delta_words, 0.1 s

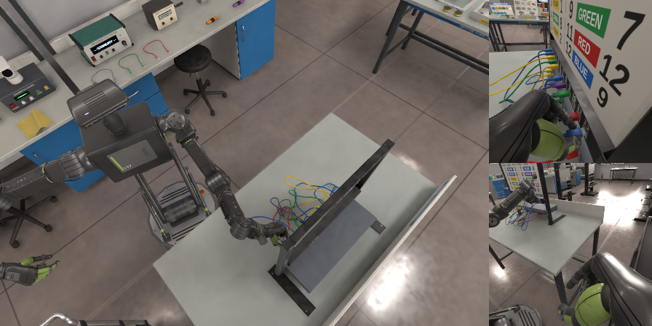R -785 1032 193, 33 77 54, 85 0 -52, 14, tips 15 26 124, 15 68 126, 7 43 74, -10 41 65, -22 39 60. L 99 1118 255, 44 76 -48, -74 0 -68, 1, tips 14 -35 124, 16 -58 126, 7 -45 63, -10 -43 56, -22 -42 51. Base. Camera 1322, -5 87 49, 100 6 0

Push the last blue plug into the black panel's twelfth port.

R right 0 tipaway 0 open 1t500500500i500500500m500500500l500500500 L near 9 tipaway 0 close 1t506467484i506532483m500500500r500500500l500500500 B500500500
